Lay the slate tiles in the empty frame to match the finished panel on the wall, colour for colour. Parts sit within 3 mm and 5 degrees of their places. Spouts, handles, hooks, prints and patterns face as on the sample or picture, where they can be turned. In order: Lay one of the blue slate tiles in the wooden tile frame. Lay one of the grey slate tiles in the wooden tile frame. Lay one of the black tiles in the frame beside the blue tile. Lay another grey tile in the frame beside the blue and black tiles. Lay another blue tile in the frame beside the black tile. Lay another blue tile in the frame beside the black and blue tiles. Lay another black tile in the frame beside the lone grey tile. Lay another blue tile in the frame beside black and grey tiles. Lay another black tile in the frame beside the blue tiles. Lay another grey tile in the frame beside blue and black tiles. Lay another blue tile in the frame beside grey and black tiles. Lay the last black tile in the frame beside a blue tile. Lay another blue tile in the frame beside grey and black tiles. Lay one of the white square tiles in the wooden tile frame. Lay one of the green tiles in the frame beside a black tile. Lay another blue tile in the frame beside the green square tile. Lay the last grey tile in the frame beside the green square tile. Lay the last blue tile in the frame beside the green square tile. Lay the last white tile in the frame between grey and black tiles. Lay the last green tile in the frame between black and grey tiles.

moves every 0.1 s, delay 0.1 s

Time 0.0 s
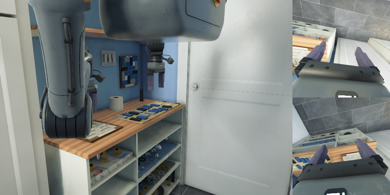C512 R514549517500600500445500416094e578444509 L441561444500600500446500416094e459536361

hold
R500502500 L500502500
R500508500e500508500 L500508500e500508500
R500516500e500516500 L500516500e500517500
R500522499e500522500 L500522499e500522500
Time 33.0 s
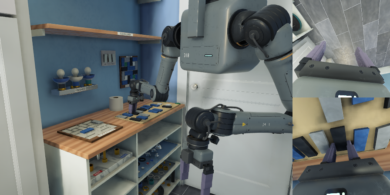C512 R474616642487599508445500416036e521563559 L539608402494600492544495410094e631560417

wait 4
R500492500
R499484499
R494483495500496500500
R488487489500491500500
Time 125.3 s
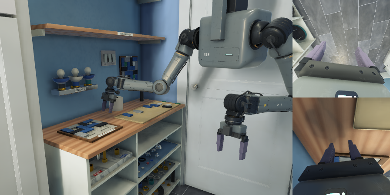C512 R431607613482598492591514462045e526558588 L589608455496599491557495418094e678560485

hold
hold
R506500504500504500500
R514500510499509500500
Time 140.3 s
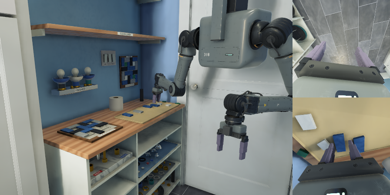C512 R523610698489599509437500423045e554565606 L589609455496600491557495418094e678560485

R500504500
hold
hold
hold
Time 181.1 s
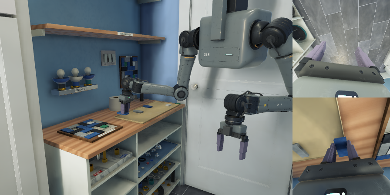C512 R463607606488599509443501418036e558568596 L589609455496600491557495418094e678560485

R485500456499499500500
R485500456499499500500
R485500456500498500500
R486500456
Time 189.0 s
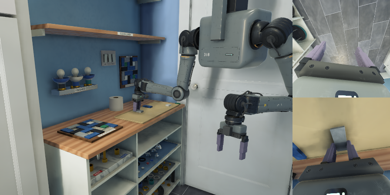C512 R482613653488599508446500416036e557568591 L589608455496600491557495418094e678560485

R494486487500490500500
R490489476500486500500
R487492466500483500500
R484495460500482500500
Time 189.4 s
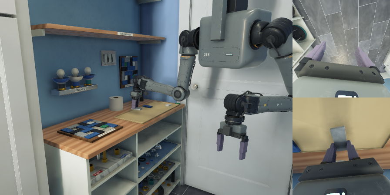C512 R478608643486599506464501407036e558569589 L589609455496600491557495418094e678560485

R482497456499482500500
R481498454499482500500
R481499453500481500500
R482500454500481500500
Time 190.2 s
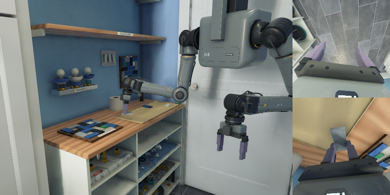C512 R461607603486599497519500402036e555568581 L589608455496600491557495418094e678560485

R482500455500481501500
R482500454499482501500
R482499454499482500500
R482499454500482500500
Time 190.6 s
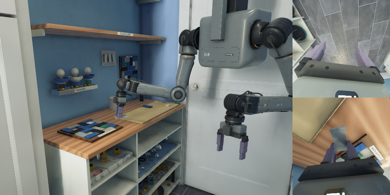C512 R453607583487599493546500411036e550567577 L589608455496600491557495418094e678560485

R482499455500482500500
R482500455500482500500
R482501455500482500500
R484501458500481500500
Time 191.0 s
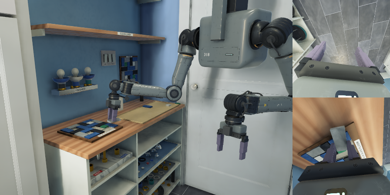C512 R445607563489599490569500428036e541564573 L589608455496600491557495418094e678560485

R486502464499482500500
R490503473499485500500
R494504482500489500500
R497506492500494500500
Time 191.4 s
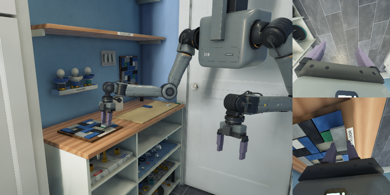C512 R441609550492599488584500446036e534561569 L589608455496599491557495418094e678560485

R499507498
hold
hold
R500500500
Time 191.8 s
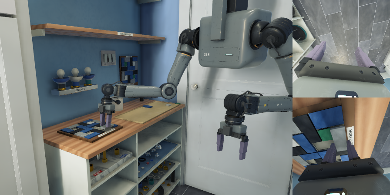C512 R440611549492599487585500447036e534561569 L589609455496600491557495418094e678560485

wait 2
R500503500500499500500
R500505500
R500506500
R500506500
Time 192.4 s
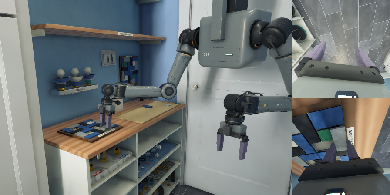C512 R440612549493599487585500448036e534561569 L589608455496600491557495418094e678560485

R500506500
R500506500
R500504500
R500502500
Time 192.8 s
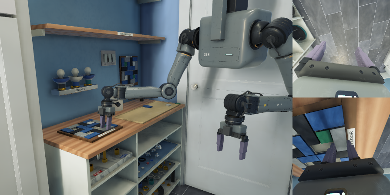C512 R440615549493599487585500448036e534561570 L589608455496600491557495418094e678560485

hold
hold
R500500500500500500510
R500500500500500501509
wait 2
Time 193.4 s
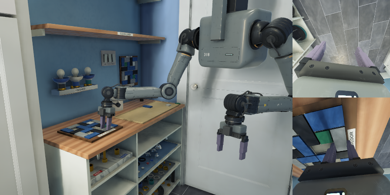C512 R440615549492599487585500447036e534561570 L589609455496600491557495418094e678560485

hold
hold
hold
hold
R500494500
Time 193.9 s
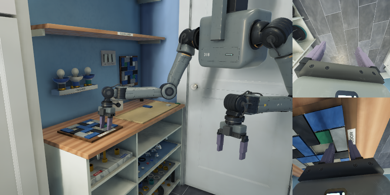C512 R440615549492599487585501447045e534562570 L589609455496600491557495418094e678560485

R501489501
R503489506500504500500
R506491514500508499500
R511493526500511499500
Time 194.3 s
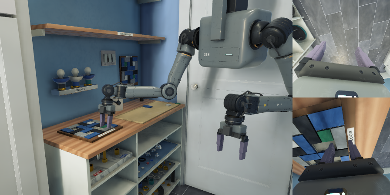C512 R441611551491599488583500444045e536562570 L589608455496600491557495418094e678560485

R515495535500513500500
R519498542500515500500
R521499546500515500500
R521499548501514500500
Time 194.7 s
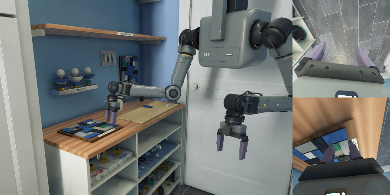C512 R447609565489599489572500430045e543565573 L589609455496600491557495418094e678560485

R521500548501515500500
R521501548500515500500
R521500548500515500500
R521500548500515499500
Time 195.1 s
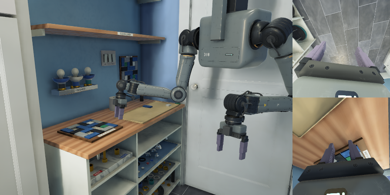C512 R458609589487599492552500414045e554568576 L589609455496600491557495418094e678560485

R521500549500514499500e512502508
R521500549501514500500e511502508
R522500548501515500500e508502505
R522501548500515500500e505501504
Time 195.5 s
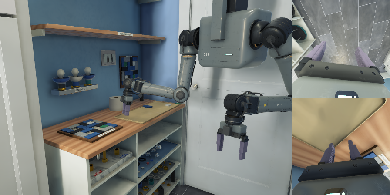C512 R468609610486599496531500405045e558569578 L589609455496600491557495418094e678560485

R521500548500515500500
R521500548501514500500
R521500548501514500500
R522500548500515499500
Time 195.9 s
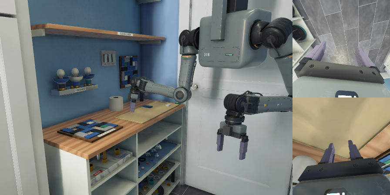C512 R476609629485599498512500401045e559569580 L589608455496600491557495418094e678560485

R521500548500515499500
R521500548500514500500
R521500548501515500500
R522500548501515500500
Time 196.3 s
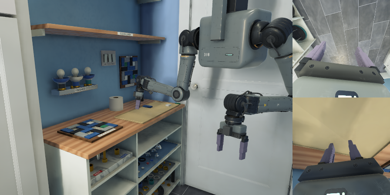C512 R487609653485599501487499401045e555568587 L589608455496600491557495418094e678560485

R522500549500515500500
R522500549500515500500
R521499547501514500500
R520500543501514499500
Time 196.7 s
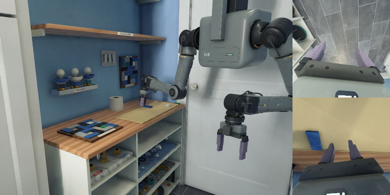C512 R497609674486599505464500407045e551567596 L589608455496600491557495418094e678560485

R517501538500514499500
R513501529500512500500
R509501519500510500500
R505504508
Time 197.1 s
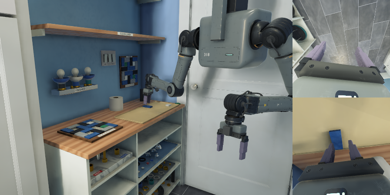C512 R503609688487599507449500414045e550565603 L589609456496600491557495418094e678560485

R501506502
R499505500501500500500
hold
hold
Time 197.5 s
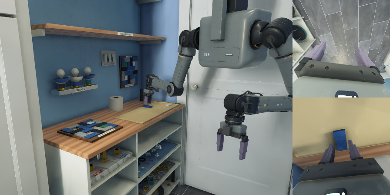C512 R504611690488599508444500417045e550565605 L589608455496600491557495418094e678560485

hold
R500505499
R501509499
R501510500
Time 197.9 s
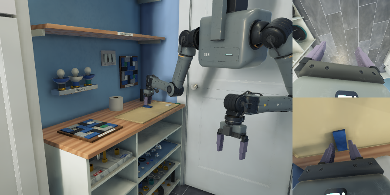C512 R504613690488599509444500417045e550565604 L589609455496600491557495418094e678560485

R500509500
R500505500
hold
hold
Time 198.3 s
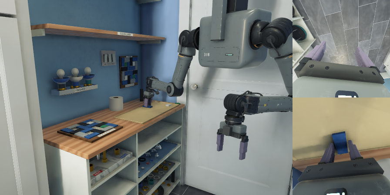C512 R504616690488599509444500417045e550565604 L589608455496600491557495418094e678560485

R500500500500500500460
R500500500500500500460
R500500500500500500460
hold
R500500500500500500490
R500500500500500500490
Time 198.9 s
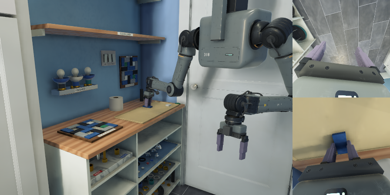C512 R504616690488599509444500417036e550565604 L589609455496600491557495418094e678560485

R500500500500500500490
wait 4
R500492500
R499485499
R496484494
R492487487
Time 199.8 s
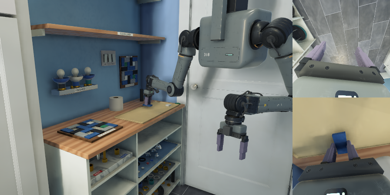C512 R504612690488599509444500417036e550565604 L589609455496600491557495418094e678560485

R486490476
R481493467
R477495460
R475497455
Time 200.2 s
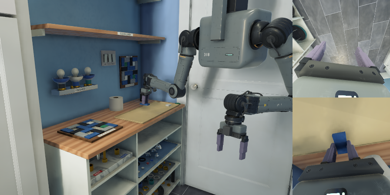C512 R496607675488599509444501417036e554567598 L589609455496600491557495418094e678560485

R474499454
R474500454499499500500
R474500455
R474500455
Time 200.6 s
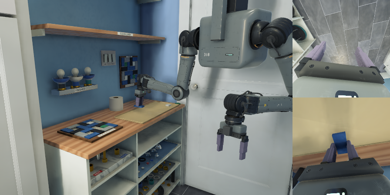C512 R486607658488599509445501416036e558568594 L589608455496600491557495418094e678560485

R473499454
R473500454
R474500455
R474499455500499501500
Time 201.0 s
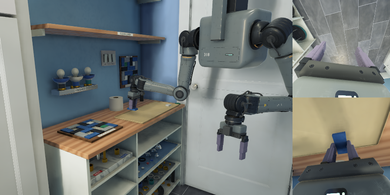C512 R473607635488599509445501416036e559568594 L589608455496600491557495418094e678560485

R474499454
R474500454
R473500454
R473499454
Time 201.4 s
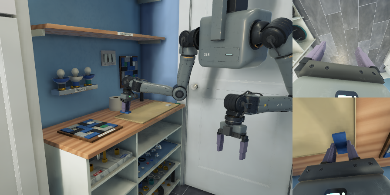C512 R461607615488599509446501416036e554567595 L589609455496600491557495418094e678560485

R473499454499499500500
R474500454
R474500455
R474499454
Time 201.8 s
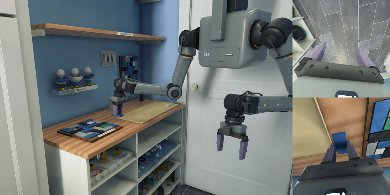C512 R449607594488599508446500416036e544565593 L589609455496600491557495418094e678560485

R474499454
R474500454
R473500455
R474500455500499500500
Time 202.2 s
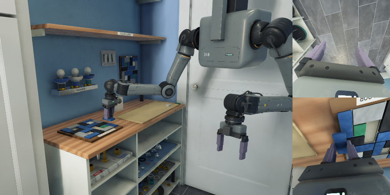C512 R437607574488599508446500416036e531561585 L589609455496599491557495418094e678560485

R476501458
R480502463
R485503473
R490504482
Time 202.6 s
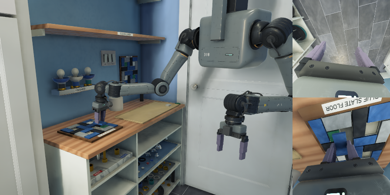C512 R428608558488599508447501415036e521555575 L589608455496599491557495418094e678560485

R495505492
R499506497
R500504500
hold
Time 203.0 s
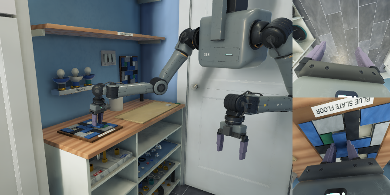C512 R427610556488599508447500415036e520554573 L589609455496600491557495418094e678560485

R500500500
hold
R501501500
R500503501500499501500
R499505501
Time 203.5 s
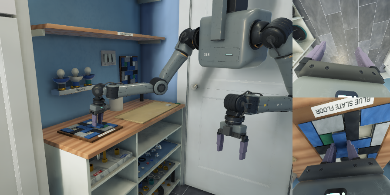C512 R427611556487599508447500415036e520554573 L589608455496600491557495418094e678560485

R499506501
R499505500
R500504500
R500503500
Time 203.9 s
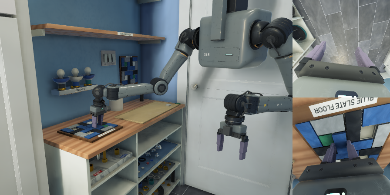C512 R427613556487599508448500415036e520554573 L589608455496600491557495418094e678560485

hold
R500500500
hold
hold
R500500500500500500510
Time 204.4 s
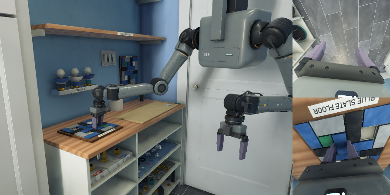C512 R427614556487599508448500415036e521555573 L589609455496600491557495418094e678560485

R500500500500500500509
hold
hold
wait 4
R500494500
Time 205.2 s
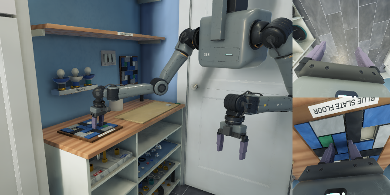C512 R427614556487599508448500415045e521555573 L589609455496600491557495418094e678560485

R500489501
R503490507
R508494514500501500500
R516496524
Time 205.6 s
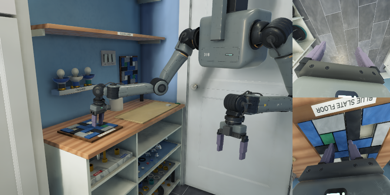C512 R428610558487599508447500415045e522556576 L589608455496600491557495418094e678560485

R521497532500502499500
R525498539
R527499544500502500500
R529500545
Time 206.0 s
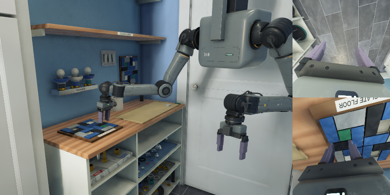C512 R437609573487599508445500416045e533562586 L589608455496600491557495418094e678560485

R530500544500502500500
R530500543
R530501543500502499500
R531501543
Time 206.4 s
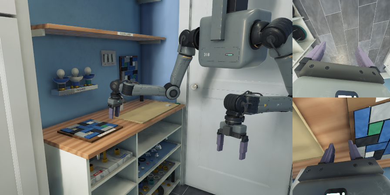C512 R451609593487599508443499418045e547566593 L589608455496600491557495418094e678560485

R531500543500502500500
R532500543
R532501542501502500500
R532501541
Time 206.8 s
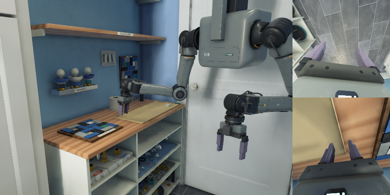C512 R465609612487599508441499419045e560568594 L589609455496600491557495418094e678560485

R533500541500502499500
R533500541500502499500
R533500541501502500500
R534500541501502500500
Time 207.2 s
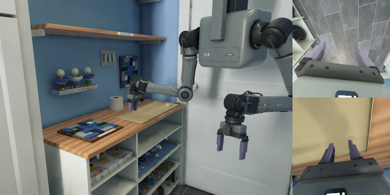C512 R480609630488599509439499421045e568569591 L589609455496600491557495418094e678560485

R535501540
R534500539500502500500
R535500539
R536500539501502499500
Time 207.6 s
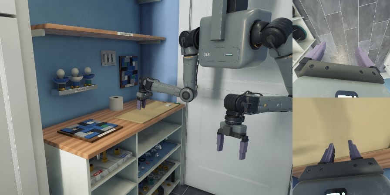C512 R493609645488599509437499422045e570569586 L589609455496600491557495418094e678560485

R536500539501502499500
R536500539
R536500538500502500500
R536500538
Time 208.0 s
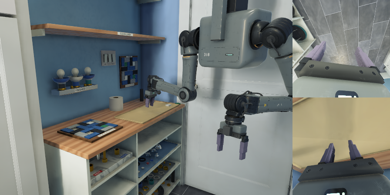C512 R512609665488599509435500424045e565569585 L589608455496600491557495418094e678560485

R538500538500502499500
R538500537501502499500
R538500537501502500500
R538500536500502500500
